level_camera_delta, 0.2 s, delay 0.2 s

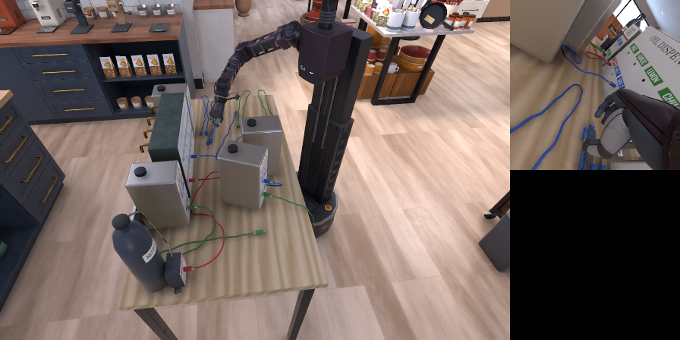R -188 866 1184, -6 100 1, -31 -1 -95, 12, tips 14 22 91, 14 57 92, 6 37 62, -8 34 55, -18 33 50. Base. Camera 1830, 0 71 70, 100 0 0

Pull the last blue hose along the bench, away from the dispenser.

R482532406500494495500t500500500i499500500m500500500r500500500l500500500
